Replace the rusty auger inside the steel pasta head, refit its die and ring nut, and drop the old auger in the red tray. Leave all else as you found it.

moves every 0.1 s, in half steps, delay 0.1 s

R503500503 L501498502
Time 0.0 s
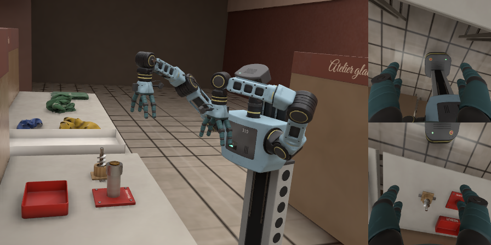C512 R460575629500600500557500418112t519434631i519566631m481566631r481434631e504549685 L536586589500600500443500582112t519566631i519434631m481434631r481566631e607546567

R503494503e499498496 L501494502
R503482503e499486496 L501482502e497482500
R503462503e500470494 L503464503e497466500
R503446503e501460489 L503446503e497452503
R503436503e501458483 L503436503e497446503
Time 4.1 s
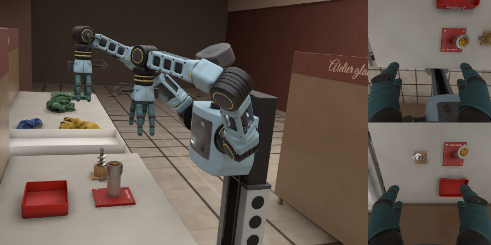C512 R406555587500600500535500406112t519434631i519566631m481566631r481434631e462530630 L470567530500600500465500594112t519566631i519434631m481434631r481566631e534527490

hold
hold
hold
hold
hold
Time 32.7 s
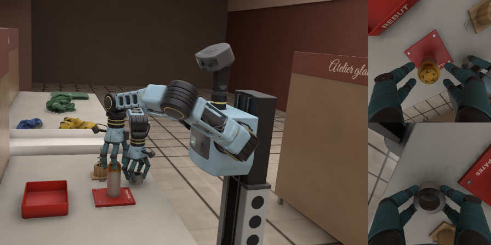C512 R460637596500600500441500419037t519474630i519527630m481526630r481473631e447573671 L445611559500600500524500597056t519536631i519464632m481464632r481536631e500540508

Ri502461480m502462481r502540480
Ri502461480m502462481r502540480
Ri502461480m503462481r502540480 L502498499
Ri503461480m503462481r503540480
Ri503461480m503462481r503540480
Ri503461480m503462481r503540480
Ri503461480m503462481r503540480 L500498497
Ri503461480m503462481r503540480
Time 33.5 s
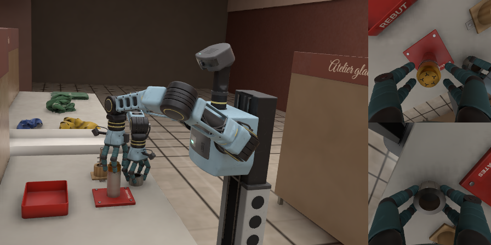C512 R460637596500600500441500419037t519474630i519527630m481526630r481473631e447573671 L445612559500600500524500597056t519536631i519464632m481464632r481536631e500540508

Ri503461480m503462481r503540480
Ri503461480m503462481r503540480
Ri503461480m503462481r503540480
Ri503461480m503462481r503540480
Ri503461480m503462481r503540480
Rt499512497i502478493m502479493r502522493 L503500500t500488500i500512500m500512500r500488500
R500500500t500501500i500501500m500499500r500501500
Rt500498500i500502500m500502500r500498500 L503502500t500488500i500513500m500513500r500488500
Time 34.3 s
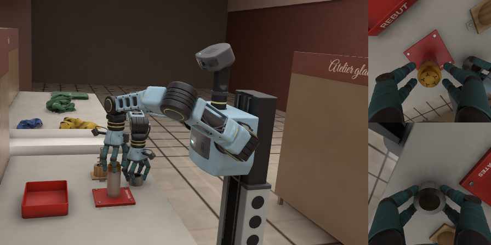C512 R460637596500600500441500419039t519473630i519528630m481527631r481472631e447573671 L445612558500600500524500597040t519528631i519472632m481472632r481529631e500541508

Rt500496500i500504500m500503500r500496500 Lt500488500i500513500m500513500r500487500
R503484500t500491500i500508500m500509500r500491500 Lt500496499i500507498m500507498r500494498
R503456500t500490501i500509500m500510500r500490500 Lt500489495i500518492m500519492r500483493
R498424501t500493501i500506500m500508500r500494500 Lt500481491i500531484m500533483r500470485
R488396505m500503500 Lt500475488i500537478m500539477r500462479
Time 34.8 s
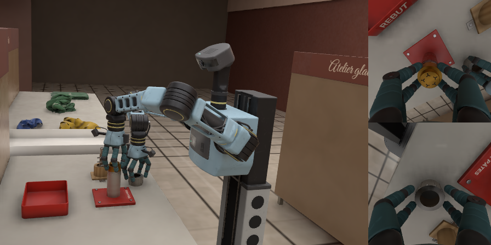C512 R460631596500600500441500419059t519462631i519537631m481537631r481462631e448570672 L445612558500600500524500597024t519520630i519480630m481479631r481521630e500541507

R474382509t499500500 L503482500r500462479
R456378514 L504454499i500536479r500462478
R435388522 L524442506
R414408529 L560454520
R397436537 L595482534e534466487
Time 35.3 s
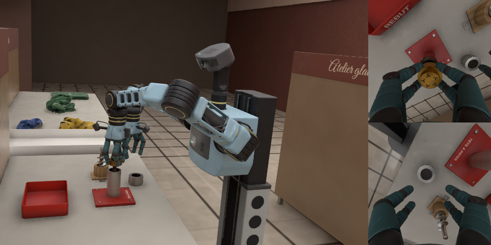C512 R451610599500600499441500419060t518462631i519538631m481538631r481462631e450564675 L447606559500600500524500597022t520519629i519481630m481480630r481521630e501539507

R385464541 L616512540e532470488
R382484544 L615544538e523480493
R386496543 L603576533e504494502
R400500537 L579600527
R417500529 L555616518
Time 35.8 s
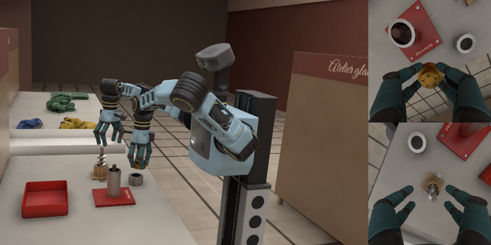C512 R425603608501600499441500419060t518462631i519538631m481538631r481462631e452564678 L469615567499600499524501597022t520519629i519481630m481480630r481521630e506534506

R440500520 L536614511
L522604504
L514586501
R500498500 L510566499
L507542499e486514515
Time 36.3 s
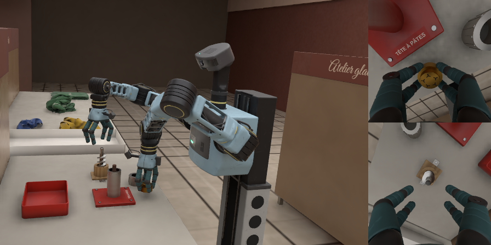C512 R417604611501600500441500419060t518462631i519538631m481538631r481462631e451564677 L474636569500600499524501597022t520519629i519481630m481480630r481521630e500539509

Re500492497 L504520499
hold
hold
hold
hold
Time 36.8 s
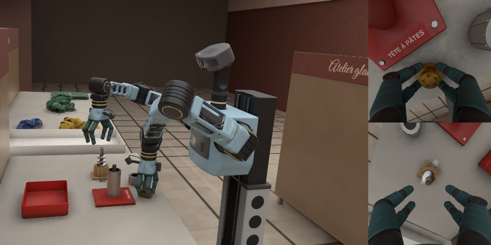C512 R417603611500600500441500419060t518462631i519538631m481538631r481462631e451563678 L474640569500600500524500597022t520519629i519481630m481480630r481521630e498540511

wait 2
R503498497
hold
Lt498478490i501536479m501537478r501462478
R503498497 Li501536479m501537478r501462478
Li501536479m501537478r501462478
Li501536479m501537478r501462478
Li501536479m501537478r501462478
Rt501512500i500488500m500488500r500512500 L503500500t499488496i501520492m501521492r501479492
L503498500t501500500i500500499m500501500r500501500
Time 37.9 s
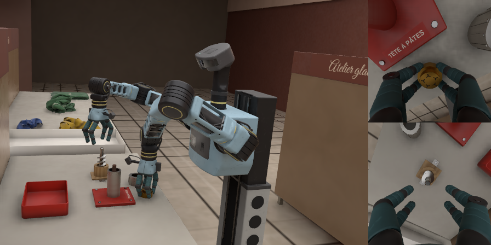C512 R417603610500600500441500419059t518462631i519537631m481538631r481462631e451563677 L474640569500600500524500597022t519519629i519481630m481480630r481521630e498540511

Rt500511500i500488500m500488500r500512500 Lt500502500i500498500m500498500r500502500
Rt500506498i500490498m500489498r500511498 Lt500504500i500496500m500496500r500504500
Rt500503500i500497500m500497500r500504500 L502484499t499507500i500493500m500493500r500506500
Rt500509498i500488497m500488497r500512497 L502460499t499508501i500491500m500492500r500507500
Rt500499501i500501501m500501501r500499501 L499428496t499506501i500494500r500505500
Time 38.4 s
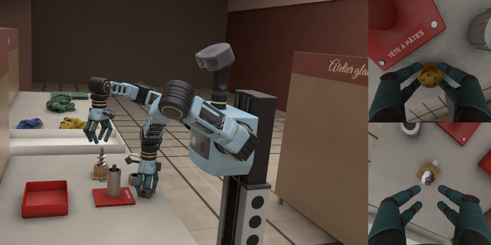C512 R417603610500600500441500419031t519476630i519523630m481523630r481477630e451563677 L474639569500600500524500597033t520525630i519476630m481475631r481526631e498540511

Rt500498501r500497501 L495402494t499503501m500498500r500502500
L488384492
L480376489500502500500
L465384480e531478481
L440400470e519488489
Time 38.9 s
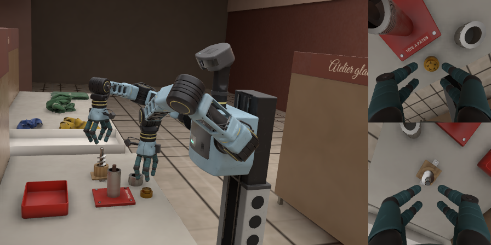C512 R417603610500600500441500419031t519476631i519524631m481523631r481477631e451563677 L471617568499600500524500597044t518530631i519470630m481470631r481530631e507534505

L419424459
L404448453
R503510500 L410480454
R505532503500502500500 L429514464
R507546505 L455536475
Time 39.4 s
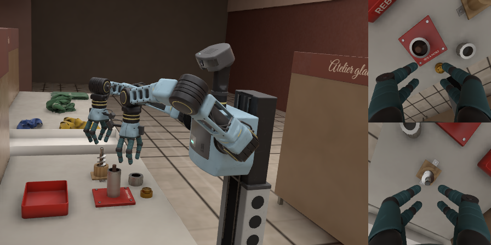C512 R417604610500600500441500419031t519476631i519524631m481523631r481476631e451564678 L454604559500600500525500597044t518530631i519470630m481470631r481530631e505536504

R507548505 L478546487
R504536502 L493536495
L500522497
R504508499
hold
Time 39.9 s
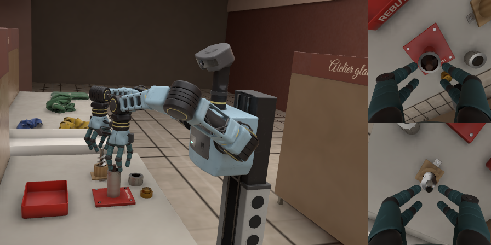C512 R418612611500600500441500420031t519476631i519524631m481523631r481476631e452567679 L449611557500600500525500597044t518530631i519470630m481470631r481530631e503540504

L503500500
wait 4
L504500499
hold
hold
hold
Rt500505500i500496500m500495500r500505500 L502500499t500495500i500504500m500505500r500496500
R502500499
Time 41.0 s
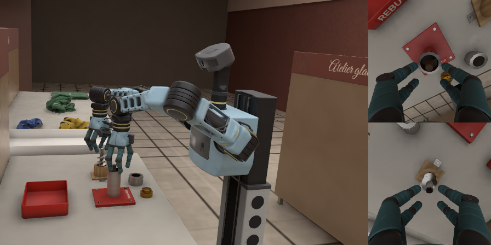C512 R418613611500600500441500420030t519477631i519523631m481523631r481477631e452567679 L450612557500600500525500597043t518529631i519470630m481471631r481529631e503540504

Rt500505500i500496500m500495500 L503502497t500495500m500505500r500496500
Rt500505500i500496500m500495500r500505500 Lt500495500i500504500m500505500r500496500
Rt500505500i500496500m500495500r500505500 L503500497t500495500m500505500r500496500
Rt500505500i500496500m500495500 Lt500495500i500504500m500505500r500496500
Rt500505500i500496500m500495500r500505500 Lt500495500i500504500m500505500r500496500
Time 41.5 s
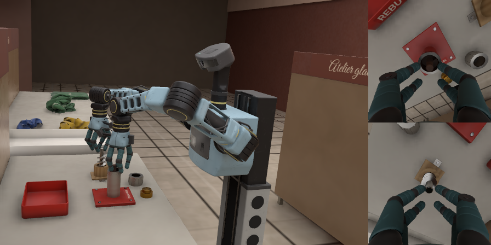C512 R418613611500600500441500420015t519486631i519517631m481515631r481484631e452567679 L450612557500600500525500597029t518521631i519476630m481479631r481523631e503540504

Rt500505500i500496500m500495500r500505500 Lt500495500m500505500r500496500
Rt500503500i500496500m500495500 Lt500495500i500504500m500505500r500496500
Rt500499500i500501500m500495500r500505500 Lt500495500m500504500r500496500
Rm500495500r500505500 Lt500495500i500503500m500504500r500496500
Rm500495500r500505500 Lt500495500i500503500m500504500r500496500
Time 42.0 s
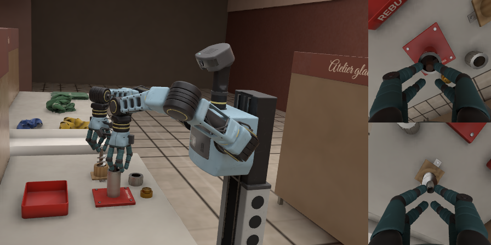C512 R418613611500600500441500420013t519487631i519516631m481508631r481491631e452567679 L450612557500600500525500597016t518513631i519481630m481485631r481518631e503540504

Rr500505500 Lt500499500i500503501m500504500r500496501
Rt500506498i500492498m500494497r500506497 Lt500501500i500503501m500504501r500496501
R504498499501500502500t500511496i500485494m500487493r500513493 Li500504500m500504500r500496500
Rt500514494i500479491m500481489r500518489 Li500505500m500505500r500495500
Li500505500m500506500r500494500
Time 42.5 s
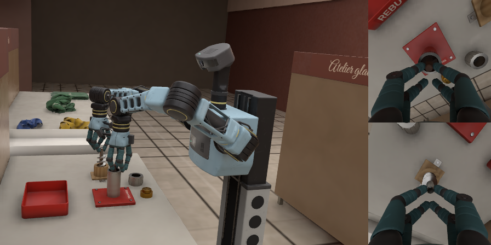C512 R418613611500600500441500420009t519489631i519514631m481505631r481494630e452567679 L450612557500600500525500597013t518514631i519485631m481490631r481513631e503540504

Li500499500r500495500
R502498499r500517491 Li500499500r500495500
Lt500496499i500506498m500504498r500496498
Lt500491497i500514495m500511494r500489494
Lt500487494i500520491m500518489r500483490
Lt500487494i500520491m500518489r500482490
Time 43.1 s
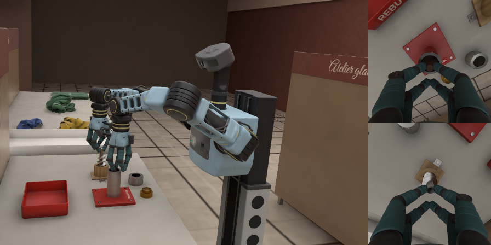C512 R418613611500600500441500420008t519490631i519514631m481505630r481494630e452567679 L450612557500600500525500597009t518512631i519488631m481496631r481507630e503540504

Lm500518490
R503486500 L503486500i500520491
R504464499 L503466500e507486505
R505432496 L503438500e514476507
R508400493 L504408499
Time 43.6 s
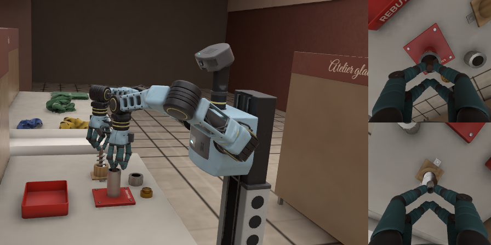C512 R418610611500600500441500420008t519490631i519514631m481505630r481494630e452566679 L449609557500600500525500597008t518512631i519488631m481496630r481507630e503539504

R516386476 L504384499
R529390445 L504372499
R540408415 L501384480
R549426394e481454414 L500412448
R555444383e484456405 L497446410
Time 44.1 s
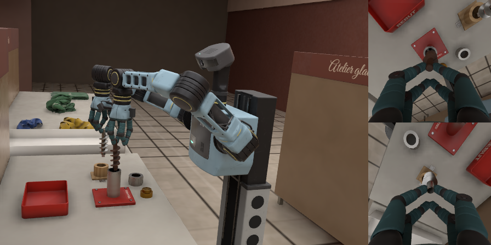C512 R422589602500600500441500420008t519490631i519514631m481505630r481494630e449558671 L449586556500600500525500597008t518512631i519488631m481496630r481507630e507533506

R560462377e489462401 L496478385
R560478374e492472396 L494498373
R558492378e496480395 L492510369
R555500386e501486401 L494520371
R548502403e505490411 L494530373
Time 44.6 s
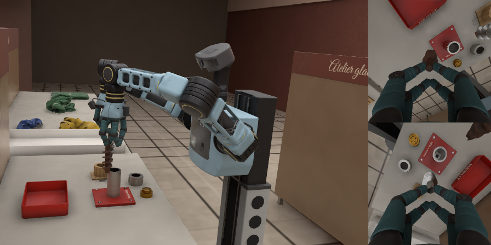C512 R434583576500600501441501420008t519490631i519514631m481505630r481494630e447550649 L448583531500600500525500597008t518512630i519487631m481496630r481507630e514535495

R540502421e507494428 L493538379
R530502440e508496445 L493548385
R520500462 L493552397
R511500482 L495552412
L496548432e507524481
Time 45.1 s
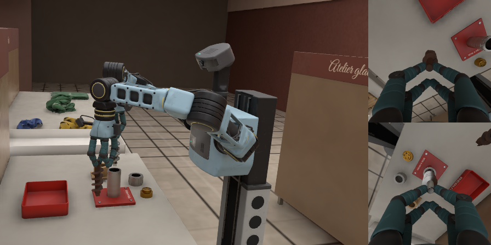C512 R441584561500600501440501420008t519490631i519514631m481505630r481494630e449549635 L446592506500600501525499597008t518512631i519488631m481496630r481507630e519542485

R503498503 L499538450e504518486
L499526469e501512492
L501512483e499508496
Li500521490e497502500
L501498502
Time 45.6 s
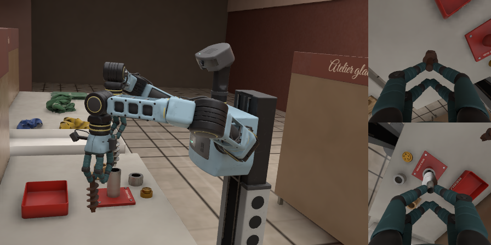C512 R441584560500600501441500420008t519490631i519514631m481505630r481494630e449548634 L445600496500600500525500597008t518512631i519488631m481496630r481507630e521546481

hold
hold
hold
hold
R502498506 L502496506
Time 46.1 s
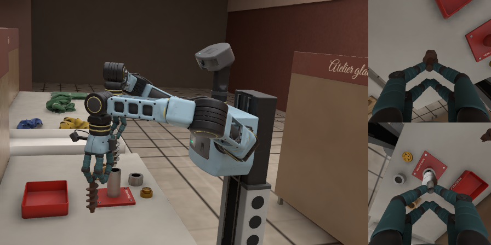C512 R441584560500600501441500420008t519490631i519514631m481505630r481494630e449548634 L445600496500600500525500597008t518512631i519488631m481496630r481507630e521546482

hold
hold
hold
hold
R501508504
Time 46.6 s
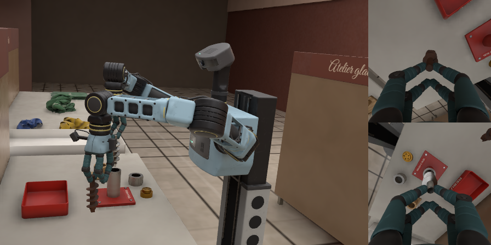C512 R441584561500600501441500420008t519490631i519514631m481505630r481494630e449548634 L445600497500600500525500597008t518512631i519488631m481496630r481507630e521546482

R501520504
R501528504
R503530503
R503532503
R503534503499500498500
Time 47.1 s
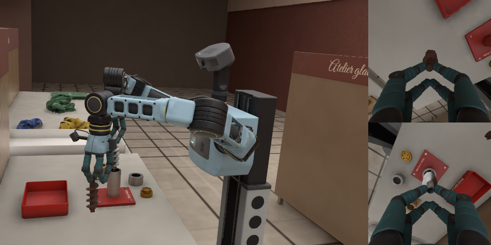C512 R441590561500600501441500420008t519490631i519514631m481505630r481494630e447551635 L445600497500600500525500597008t518512631i519488631m481496630r481507630e521546482

R503542503
R503554503
R503560503
R503560503
R503554503
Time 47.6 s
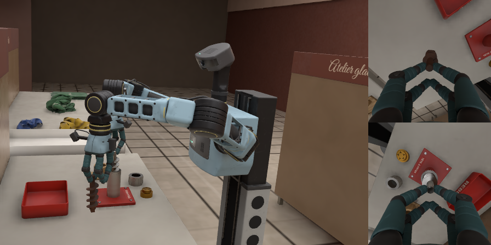C512 R441600561500600500441500420008t519490631i519514631m481505630r481494630e446555637 L445600497500600500525500597008t518512631i519488631m481496630r481507630e521546482

R503550503
R503542503
R503536503
R501526504
R503520503
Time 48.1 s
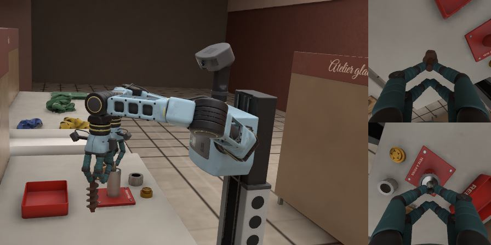C512 R441610561500600500441500420008t519490631i519514631m481505630r481494630e444560637 L445600497500600500525500597008t518512631i519488631m481496630r481507630e521546482

R501512502
hold
hold
Rt500509496i500485494m500487493r500513493
Rt500503499i500495498m500495498r500504498
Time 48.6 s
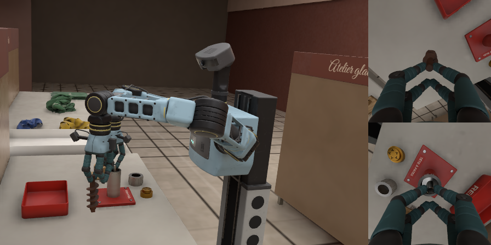C512 R441612561500600500441500420008t519490631i519514631m481505630r481494630e444561638 L445600497500600500525500597008t518512631i519488631m481496630r481507630e521546482

Rt500499500i500501500m500501500r500499500
R503494503t500497500i500503500m500503500r500497500
R503472503t500495500i500505500m500505500r500496500
R510448505t500483500i500518500m500520500r500482500 Lt500489496i500522489
R542446512t500477500i500523500m500528500r500473500
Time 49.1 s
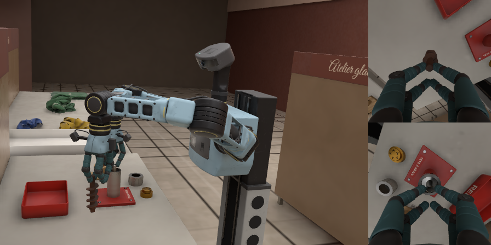C512 R441610561500600500441500420018t519484631i519518631m481509631r481490631e444561638 L445600497500600500525500597008t518512631i519488631m481496630r481507630e521546482

R578460520t500483500i500516500r500477500e506472513
R609488528i500507500
R623512531r500494500
R620544531m500502500
R606570527
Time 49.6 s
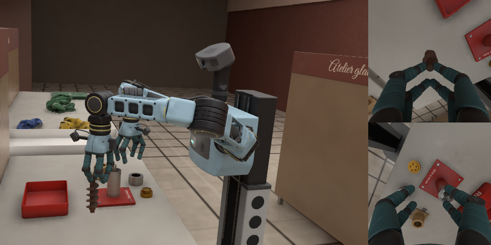C512 R459605565499600500441499420056t519464631i519536631m481536631r481465631e445556640 L445600497500600500525500597008t518513631i519488631m481496630r481507630e521546482

R582588522
R557596517
R537586513e495530491
R523572509
R515546505
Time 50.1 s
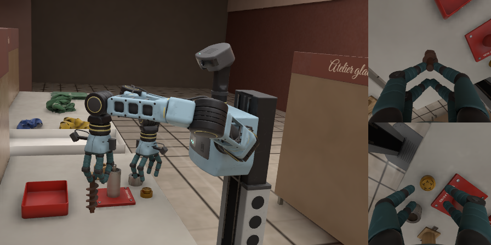C512 R473623569500600500441500420056t519464631i519536631m481536631r481464631e444562639 L445600497500600500525500597008t518513631i519488631m481496630r481507630e521546482

hold
hold
hold
hold
R501516504
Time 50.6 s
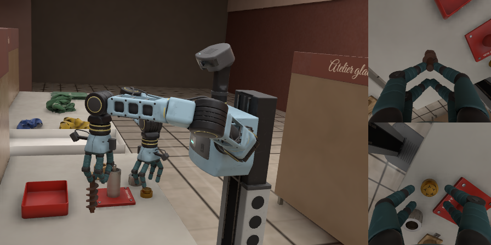C512 R474628569500600500441500420056t519464631i519536631m481536631r481464631e444564639 L445600497500600500525500597008t518513631i519488631m481496630r481507630e521546482

R501534504
R501546504
R500548503
R501544502
R501536502
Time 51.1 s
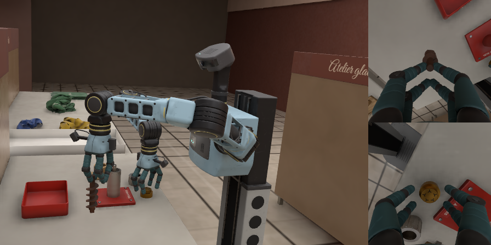C512 R474636569500600500441501420056t519464631i519536631m481536631r481464631e443568638 L445600497500600500525500597008t518513631i519488631m481496630r481507630e521546482

hold
R503508503
hold
hold
hold
R501502502t500512500i500488500m500488500r500512500
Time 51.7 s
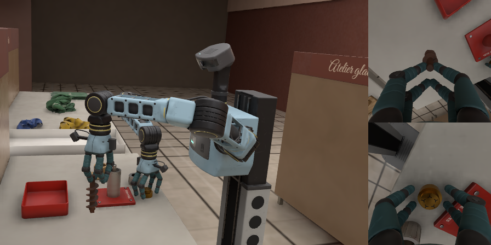C512 R474639569500600500441500420056t519464631i519536631m481536631r481464631e443569638 L445600497500600500525500597008t518513631i519488631m481496630r481507630e521546482

hold
Rt500512500i500488500m500488500r500512500
Rt500512500i500487500m500488500r500513500
Rt500503499i500495499m500495499r500505499
Rt500511496i500484494m500483494r500516494
